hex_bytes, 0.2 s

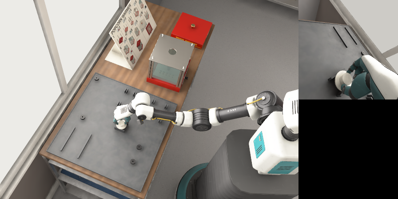R -31 1524 758, 0 100 0, -99 0 -12, 16, tips 15 25 124, 16 69 125, 6 43 71, -10 40 63, -21 39 57. Base. Camera 1583, 7 86 51, 100 -8 0

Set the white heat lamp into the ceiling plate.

7F7804753800800800FE48008008008037ED7FB8008017F08007FF7EF80080D7F0800800800
